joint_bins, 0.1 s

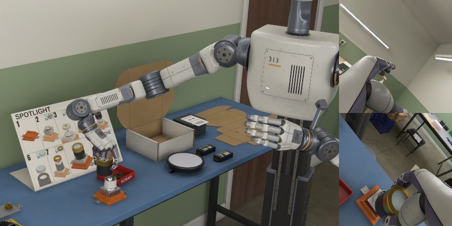R joints -4 58 11 66 90 -102 -119, 333 -570 133, 0 -1 -100, -7 100 -1, 51, tips 15 12 125, 24 77 126, 6 77 125, -10 43 56, -22 42 51. L joints 30 27 -27 110 53 -13 64, 597 41 523, 22 -97 10, -89 -24 -39, 96, tips 15 12 123, 21 -106 124, 4 -106 125, -13 -107 122, -28 -104 102. Torso joints 894. Base. Camera 1896 445 1043, -84 -41 -35, -45 89 4

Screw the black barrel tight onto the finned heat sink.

130 127 123 128 127 128 123 95 128 128 128 128 128 128 128 128 128 128 128 128 128 128 128 128 128 128 128 128 128 128 255 128 128 128 128 128 128 128 128 128 128 128 128 128 128 128 128 128 128 128
